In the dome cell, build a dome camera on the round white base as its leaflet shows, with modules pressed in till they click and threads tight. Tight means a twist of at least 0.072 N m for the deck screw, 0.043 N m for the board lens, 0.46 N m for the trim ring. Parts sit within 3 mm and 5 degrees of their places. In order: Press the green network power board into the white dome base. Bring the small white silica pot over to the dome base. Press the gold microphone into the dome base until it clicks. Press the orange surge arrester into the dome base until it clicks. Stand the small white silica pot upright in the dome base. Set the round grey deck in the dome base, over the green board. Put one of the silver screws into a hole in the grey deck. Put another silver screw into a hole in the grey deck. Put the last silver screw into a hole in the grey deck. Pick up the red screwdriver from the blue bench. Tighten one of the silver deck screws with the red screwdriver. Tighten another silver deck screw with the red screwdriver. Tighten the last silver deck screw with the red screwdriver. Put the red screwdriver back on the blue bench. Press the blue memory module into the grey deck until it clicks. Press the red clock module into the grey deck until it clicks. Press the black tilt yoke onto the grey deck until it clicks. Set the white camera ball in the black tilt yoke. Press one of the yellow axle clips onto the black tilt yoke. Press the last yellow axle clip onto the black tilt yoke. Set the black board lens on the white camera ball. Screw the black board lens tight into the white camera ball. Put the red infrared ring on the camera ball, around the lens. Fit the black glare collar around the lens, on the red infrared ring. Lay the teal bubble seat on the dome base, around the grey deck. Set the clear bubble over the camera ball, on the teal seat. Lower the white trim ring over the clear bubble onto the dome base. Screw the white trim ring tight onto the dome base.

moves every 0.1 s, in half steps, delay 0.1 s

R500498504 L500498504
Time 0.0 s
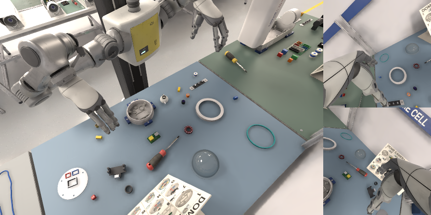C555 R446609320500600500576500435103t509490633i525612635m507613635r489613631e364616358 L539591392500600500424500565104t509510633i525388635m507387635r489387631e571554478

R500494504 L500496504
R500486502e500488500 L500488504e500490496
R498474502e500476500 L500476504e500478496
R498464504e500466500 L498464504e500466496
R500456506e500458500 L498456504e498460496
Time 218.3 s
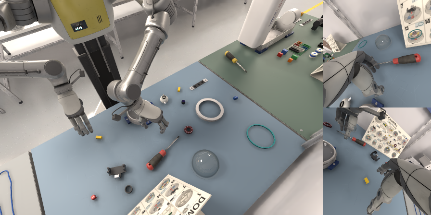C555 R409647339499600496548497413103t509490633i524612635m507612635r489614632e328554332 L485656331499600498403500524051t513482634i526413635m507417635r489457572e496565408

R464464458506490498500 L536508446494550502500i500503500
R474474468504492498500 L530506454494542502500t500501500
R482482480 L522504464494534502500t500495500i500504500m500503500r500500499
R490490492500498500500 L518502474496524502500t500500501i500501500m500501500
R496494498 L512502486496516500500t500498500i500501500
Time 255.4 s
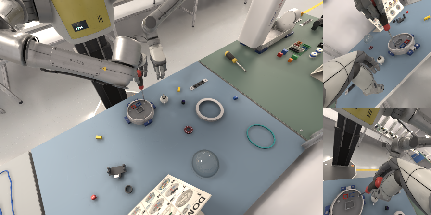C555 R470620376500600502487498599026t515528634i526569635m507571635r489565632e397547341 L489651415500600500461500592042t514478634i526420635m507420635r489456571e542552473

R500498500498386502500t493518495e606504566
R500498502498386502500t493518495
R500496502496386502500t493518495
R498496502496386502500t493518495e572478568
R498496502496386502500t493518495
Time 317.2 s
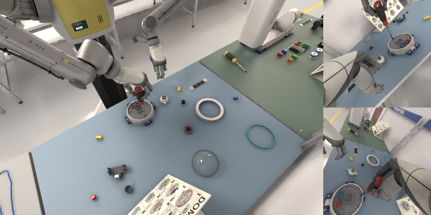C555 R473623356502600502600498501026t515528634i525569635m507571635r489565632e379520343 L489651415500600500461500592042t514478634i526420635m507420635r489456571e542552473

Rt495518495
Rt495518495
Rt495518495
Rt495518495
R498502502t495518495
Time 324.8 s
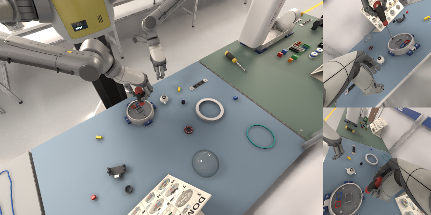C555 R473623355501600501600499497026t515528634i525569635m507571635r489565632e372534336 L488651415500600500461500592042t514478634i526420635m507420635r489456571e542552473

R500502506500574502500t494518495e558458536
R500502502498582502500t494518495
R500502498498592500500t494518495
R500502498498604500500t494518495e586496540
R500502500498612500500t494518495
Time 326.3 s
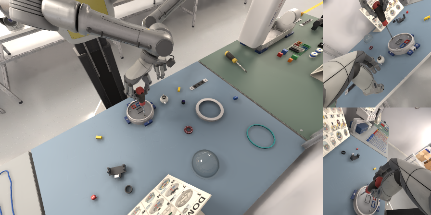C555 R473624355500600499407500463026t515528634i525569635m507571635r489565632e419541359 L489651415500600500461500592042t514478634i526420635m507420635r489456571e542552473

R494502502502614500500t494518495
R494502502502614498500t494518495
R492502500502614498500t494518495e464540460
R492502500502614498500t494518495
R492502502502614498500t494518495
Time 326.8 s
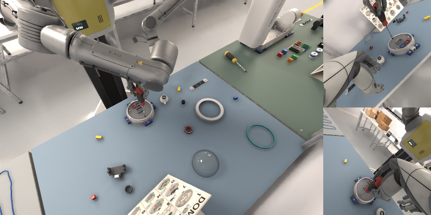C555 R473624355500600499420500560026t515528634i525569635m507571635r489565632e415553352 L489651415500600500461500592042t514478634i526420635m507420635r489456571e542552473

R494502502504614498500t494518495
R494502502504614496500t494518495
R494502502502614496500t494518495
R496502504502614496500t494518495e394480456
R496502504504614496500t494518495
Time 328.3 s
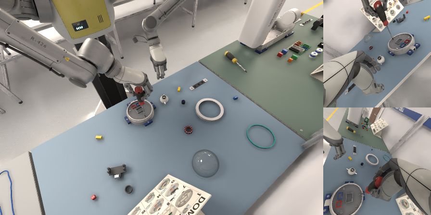C555 R473624356501600501600499500026t515528634i525569635m507571635r489565632e382517346 L489651415500600500461500592042t514478634i526420635m507420635r489456571e542552473

Rt493518495
Rt493518495
Rt493518495
Rt493518495
Rt493518495
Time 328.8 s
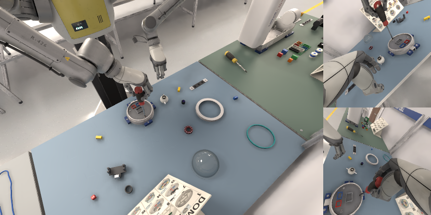C555 R473624356501600500600499500026t515528634i525569635m507571635r489565632e382516346 L488651415500600500461500592042t514478634i526420635m507420635r489456571e542552473

Rt493518495
R496498500t493518495
R496496502t493518495
R498492502t493518495
R498486502t493518495
R498484502500486500500t493518495
R498486504500458500500t493518495
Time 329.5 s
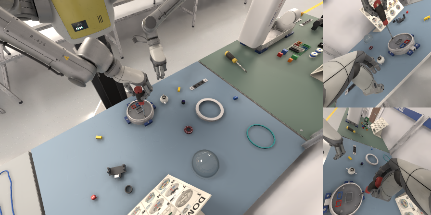C555 R473622356501600500600499500026t515528634i525569635m507571635r489565632e382516346 L489651415500600500461500592042t514478634i526420635m507420635r489456571e542552473

R496490498500430500500t493518495
R494494492502406500500t493518495
R494498492502392500500t493518495
R496498498502386500500t493518495
R500498502502386500500t493518495
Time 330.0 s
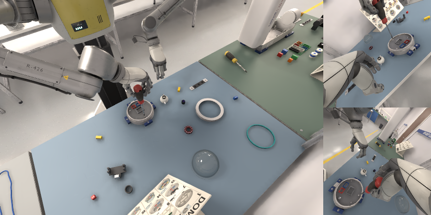C555 R472621355500600500578500562026t515528634i525569635m507571635r489565632e374542334 L488651415500600500461500592042t514478634i526420635m507420635r489456571e542552473

R500498504502386500500t493518495e602548526
R500498502502386500500t493518495
R500498500500386502500t493518495
R500498500498386502500t493518495
R500496502498386502500t493518495
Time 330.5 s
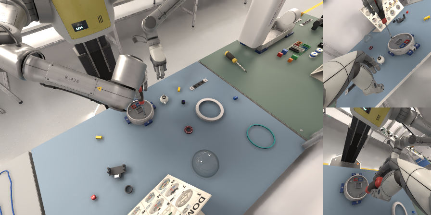C555 R472621355501600501487499599026t515528634i525569635m507571635r489565632e397554340 L488651415500600500461500592042t514478634i526420635m507420635r489456571e542552473

R500496502498386502500t493518494
R500496502496386502500t493518494
R498496502496386502500t493518495e562466558
R498496502496386502500t493518495e546444554
R498496502496386502500t493518495
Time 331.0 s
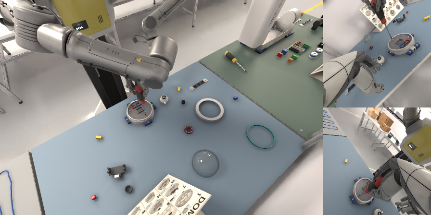C555 R473621355501600501408500539026t515528634i525569635m507571635r489565632e416550354 L489651415500600500461500592042t514478634i526420635m507420635r489456571e542552473

R498496502498386502500t493518495e516440534
R498496502498386502500t493518495
R498496502498386502500t493518495
R498496504498386500500t493518495
R498496504500386500500t493518495
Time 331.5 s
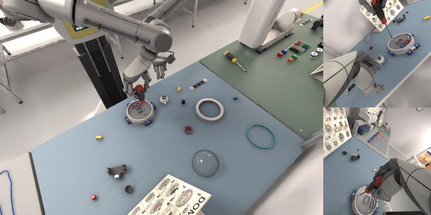C555 R473621355500600500419500441026t515528634i525569635m507571635r489565632e418533361 L489651415500600500461500592042t514478634i526420635m507420635r489456571e542552473

R496496504500386500500t493518495
R496496504498386500500t493518495
R496496504500386498500t493518495
R496496504500388498500t493518495
R494498502500388498500t493518495
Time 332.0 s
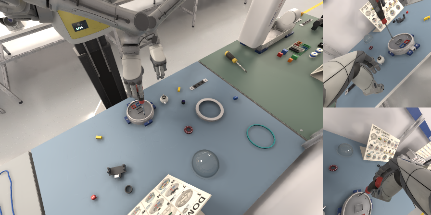C555 R473621356500600499510499400026t515528634i525569635m507571635r489565632e404521355 L489651415500600500461500592042t514478634i526420635m507420635r489456571e542552473

R494498502500386500500t493518495
R492500502502394500500t493518495
R492500502502406498500t493518495
R494502502502416498500t493518495
R496500500502422498500t493518495
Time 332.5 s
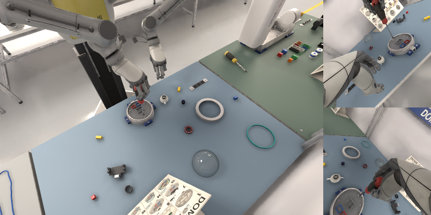C555 R473621356500600499588500452026t515528634i525569635m507571635r489565632e382522343 L488651415500600500461500592042t514478634i526420635m507420635r489456571e542552473

R498500500502428498500t493518495
R498500498502452496500t493518495
R496500496504480498500t493518495
R498498500t493518495
R500496504502500498500t493518495
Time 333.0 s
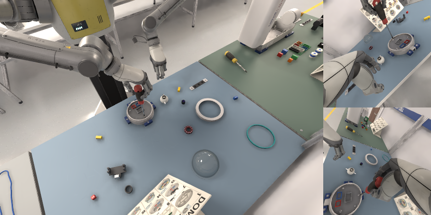C555 R472621356500600500600500500026t515528634i525569635m507571635r489565632e371534335 L488651415500600500461500592042t514478634i526420635m507420635r489456571e542552473

R498498504t493518495
Rt493518495
Rt493518495
Rt493518495
Rt493518495
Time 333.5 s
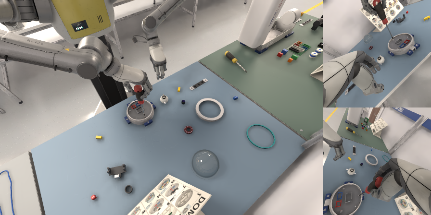C555 R472621356501600501600499500026t515528634i525569635m507571635r489565632e371535335 L488651415500600500461500592042t514478634i526420635m507420635r489456571e542552473

Rt493518495
Rt493518495
Rt493518495
Rt493518495
Rt493518495
R500500500t493518495
R500502498t493518495
R498502500t493518495
R498502502t493518495
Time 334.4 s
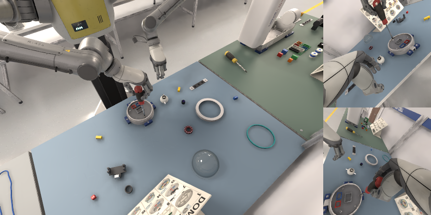C555 R473622355501600501600499500026t515528634i525569635m507571635r489565632e371535335 L488651415500600500461500592042t514478634i526420635m507420635r489456571e542552473

R498502502t493518495
R498504502t493518495
R496504502t493518495
R496504502t493518495
Rt493518495
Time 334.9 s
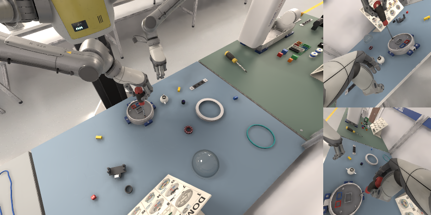C555 R473623355501600501600499500026t515528634i525569635m507571635r489565632e372536335 L488651415500600500461500592042t514478634i526420635m507420635r489456571e542552473

Rt493518495
Rt493518495
Rt493518495
Rt493518495
Rt493518495
R498498502498506500500t493518495
R498500502498528500500t493518495e536450526
R498502504500550500500t493518495
R498502506500566500500t493518495e556448538
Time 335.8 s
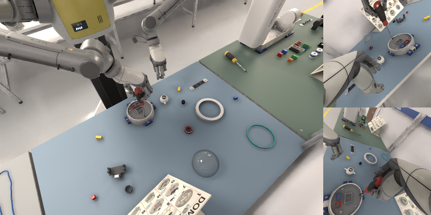C555 R473624355501600500600499492026t515528634i525569635m507571635r489565632e374531337 L488651415500600500461500592042t514478634i526420635m507420635r489456571e542552473

R500502502500578500500t493518495
R500502498498588500500t493518495
R500502498498600502500t493518495
R500500502498610502500t493518495e596500546
R500500502498614502500t493518495
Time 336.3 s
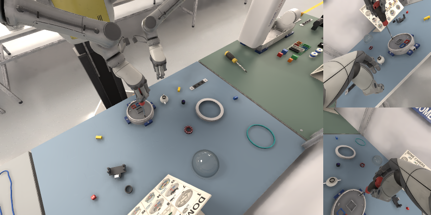C555 R473624355501600501569500427026t515528634i525569635m507570635r489565632e389523345 L488651415500600500461500592042t514478634i526420635m507420635r489456571e542552473

R500500504498614502500t493518495
R498500502498614502500t493518495
R496502500498614502500t493518495
R496502500500614502500t493518495
R496500500500612502500t493518495
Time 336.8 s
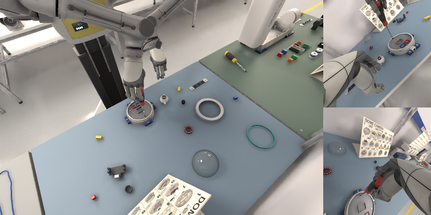C555 R473624355501600499473499404026t515528634i525569635m507570635r489565632e410529356 L489651415500600500461500592042t514478634i526420635m507420635r489456571e542552473

R496500500500614502500t493518495e546562518
R496502500500614500500t493518495
R496502502502614500500t493518495
R494502500502612500500t493518495e512562496
R492502500502614500500t493518495
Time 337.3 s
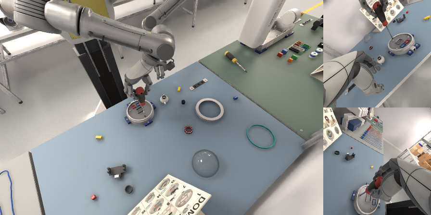C555 R473624355499600499403499474026t515528634i525569635m507571635r489565632e420544359 L489651415500600500461500592042t514478634i526420635m507420635r489456571e542552473

R494502502500614498500t493518495
R494500502502614498500t493518495
R492502500502612498500t493518495
R492502500502612498500t493518495e436522446
R494502502502614498500t493518495
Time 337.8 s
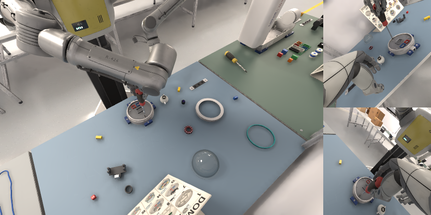C555 R473624355499600499428500569026t515528634i525569635m507570635r489565632e413555351 L489651415500600500461500592042t514478634i526420635m507420635r489456571e542552473

R494502502502616498500t493518495
R494502502502614496500t493518495
R494502502502614496500t493518495
R496502502502614496500t493519495e396476462
R496502504502614496500t493519495
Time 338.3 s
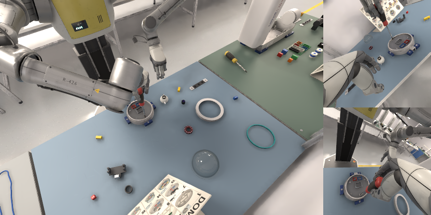C555 R472624355499600499522501597026t515528634i525569635m507570635r489565632e389553336 L488651415500600500461500592042t514478634i526420635m507420635r489456571e542552473

R496502504502614496500t493519495
R498502504502616496500t493519495
R500502504500610496500t493519495m500495499
R498502504500592496500t493519495
R498500502500568496500t493519495
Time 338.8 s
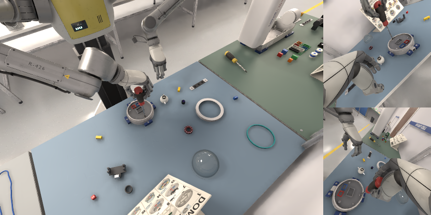C555 R472624356500600501595500531026t515528634i525569635m507570635r489565632e375532337 L488651415500600500461500592042t514478634i526420635m507420635r489456571e542552473

R498500500500536498500t493518495
Rt493518495
Rt493518495
Rt493518495
Rt493518495
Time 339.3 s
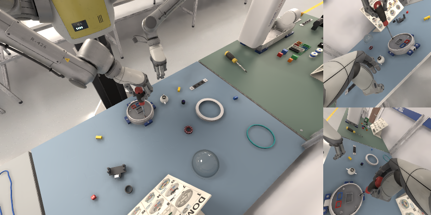C555 R473624356501600501600499500026t515528634i525569635m507571635r489565632e381517345 L489651415500600500461500592042t514478634i526420635m507420635r489456571e542552473

Rt493518495
Rt493518495
Rt493518495
Rt493518495
Rt493518495
R496496502t493518495
R496492502t493518495
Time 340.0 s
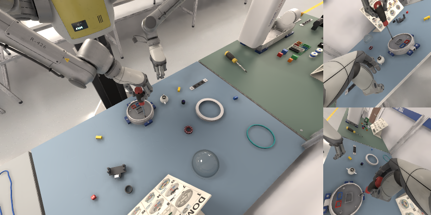C555 R473624356501600501600499501026t515528634i525569635m507571635r489565632e382517346 L488651415500600500461500592042t514478634i526420635m507420635r489456571e542552473

R498488502t493518495m500494498
R498486502500494500500t493518495
R498486502500470500500t493518495
R496488500500442500500t493518495
R494492494500414500500t493518495
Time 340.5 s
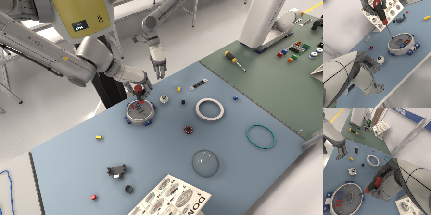C555 R473621357501600501600499510026t515528634i525569635m507571635r489565632e378520343 L489651415500600500461500592042t514478634i526420635m507420635r489456571e542552473

R494496494500396500500t493518495e488638452
R496498496502388500500t493518495
R500498500502386500500t493518495
R500498502502386500500t493518495
R500498502502386500500t493518495
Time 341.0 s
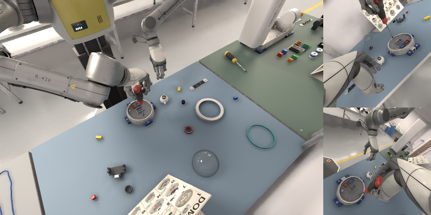C555 R472621355500600500554500584026t515528634i525569635m507571635r489565632e378548333 L488651415500600500461500592042t514478634i526420635m507420635r489456571e542552473

R500498500500386502500t493518495e622524550
R500498500498386502500t493518495
R500496502498386502500t493518495
R500496504498386502500t493518495
R500496502498386502500t493518495
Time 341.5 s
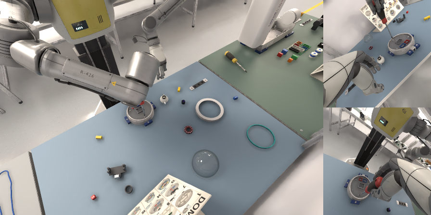C555 R472621355501600501455499589026t515528634i525569635m507571635r489565632e405554345 L489651415500600500461500592042t514478634i526420635m507420635r489456571e542552473

R500496502496386502500t493518495
R500496502496386502500t493518495e556454558
R498498502496386502500t493518495e542438552
R498496502498386502500t493518495
R498496502498386502500t493518495
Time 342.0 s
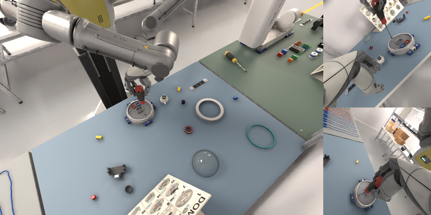C555 R473621355500600501400500508026t515528634i525569635m507571635r489565632e419545358 L489651415500600500461500592042t514478634i526420635m507420635r489456571e542552473

R498496502498386500500t493518495
R498496502498386500500t493518495
R498496504498386500500t493518495
R496496504498386500500t493518495
R496496504500386500500t493518495
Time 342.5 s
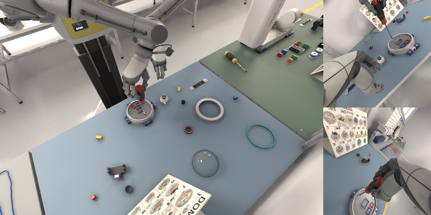C555 R473621355500600500442499418026t515528634i525569635m507571635r489565632e415529360 L488651415500600500461500592042t514478634i526420635m507420635r489456571e542552473

R496496504500386500500t493518495
R496496502500386498500t493518495
R494496502500386498500t493518495
R494498504500386500500t493518495
R494500504500390500500t493518495e412508452
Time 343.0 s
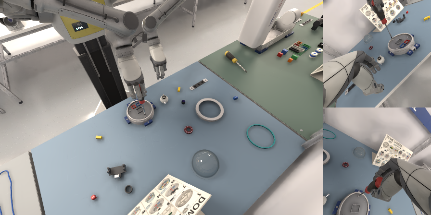C555 R473621356500600499541499409026t515528634i525569635m507571635r489565632e397520351 L488651415500600500461500592042t514478634i526420635m507420635r489456571e542552473

R494500502502400498500t493518495
R494500502502412498500t493518495
R494500500502420498500t493518495
R496500500502426498500t493518495e444566456
R498500498502440496500t493518495
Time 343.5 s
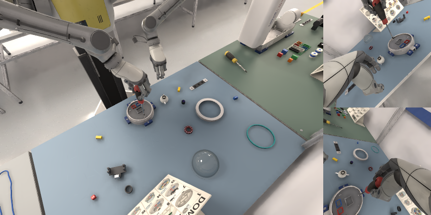C555 R472621356500600499596500473026t515528634i525569635m507571635r489565632e378524341 L488651415500600500461500592042t514478634i526420635m507420635r489456571e542552473

R496500496504468496500t493518495
R498498498504490498500t493518495
Rt493518495
Rt494518495
R498498504t494518495
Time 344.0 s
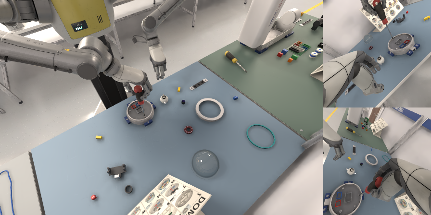C555 R472621356501600500600499500026t515528634i525569635m507571635r489565632e371535335 L488651415500600500461500592042t514478634i526420635m507420635r489456571e542552473

Rt494518495
Rt494518495
Rt494518495
Rt494518495
Rt494518495
Rt494518495
R498500502t494518495
R498502500498500498500t494518495m500494497
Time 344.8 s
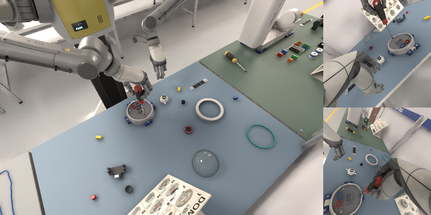C555 R473621356501600501600499500026t515528634i525569635m507571635r489565632e371535335 L488651415500600500461500592042t514478634i526420635m507420635r489456571e542552473

R498504498t494518495
Rt494518495
R498502500t494518495m500494498
R498502502t494518495
R498504502t494518495
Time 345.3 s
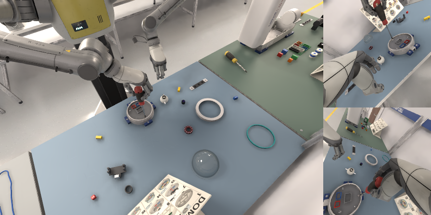C555 R473623355502600500600498500026t515528634i525569635m507571635r489565632e371535335 L488651415500600500461500592042t514478634i526420635m507420635r489456571e542552473

R498504502t494518495
R496504502t494518495
Rt494518495
Rt494518495
R498504500t494518495
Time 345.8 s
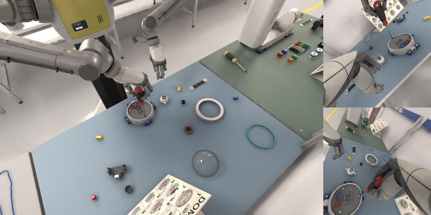C555 R473623356502600500600498500026t515528634i525569635m507571635r489565632e371535335 L488651415500600500461500592042t514478634i526420635m507420635r489456571e542552473

Rt494518495
Rt494518495
Rt493518495
R496502502t493518495
R496500502t493518495
R496496500t493518495
R496494500t493518495
R498492502t493518495
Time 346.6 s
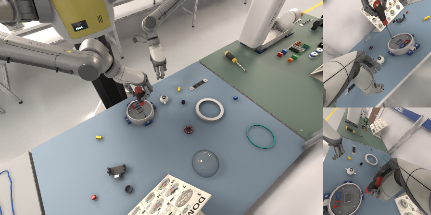C555 R473623355502600500600498500026t515528634i525569635m507571635r489565632e371535335 L488651415500600500461500592042t514478634i526420635m507420635r489456571e542552473

R498494504500500502500t493518495
Rt493518495
Rt493518495
R498500500t493518495
R498504500t493518495
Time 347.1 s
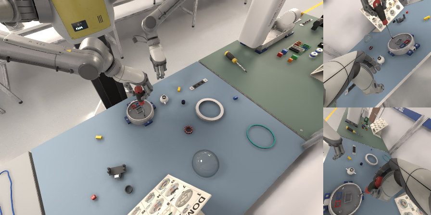C555 R473622355501600500600499500026t515528634i525569635m507571635r489565632e371535335 L488651415500600500461500592042t514478634i526420635m507420635r489456571e542552473

R498504502t493518495
R496504502t493518495
R496504502t493518495
Rt493518495
Rt493518495
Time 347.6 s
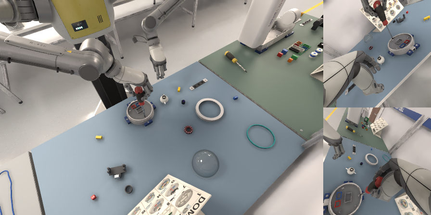C555 R473623355501600500600499500026t515528634i525569635m507571635r489565632e372536335 L488651415500600500461500592042t514478634i526420635m507420635r489456571e542552473

Rt493518495
Rt493518495
Rt493518495
Rt493518495
Rt493518495
R496500500t493518495
R496496500t493518495
R498494502t493518495
R498492502t493518495
R498494504502500500500t493518495
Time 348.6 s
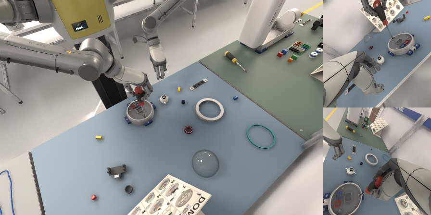C555 R473623355501600500600499500026t515528634i525569635m507571635r489565632e371536335 L488651415500600500461500592042t514478634i526420635m507420635r489456571e542552473

Rt493518495
Rt493518495
R498500502t493518495
R498504502t493518495
R496506502t493518495
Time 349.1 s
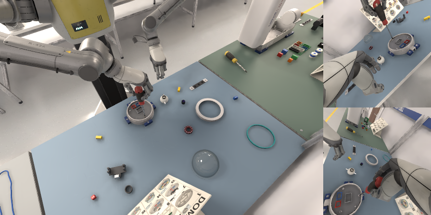C555 R473623355501600501600499500026t515528634i525569635m507571635r489565632e371536335 L488651415500600500461500592042t514478634i526420635m507420635r489456571e542552473

R496504502t493518495
R498502502t493518495
Rt493518495
Rt493518495
Rt493518495
Rt493518495
Rt493518495
Rt493518495
R496500502500508500500t493518495
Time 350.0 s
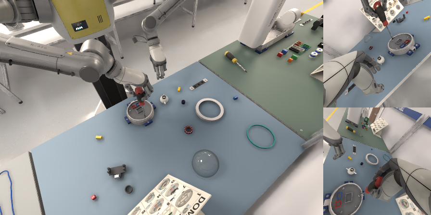C555 R473624356500600501600499500026t515528634i525569635m507571635r489565632e372537335 L488651415500600500461500592042t514478634i526420635m507420635r489456571e542552473

R496502502500532500500t493518495
R496504504500554500500t493518495
R498502504500570502500t493518495
R500502502498580502500t493518495e558474530
R502502500498590500500t493518495
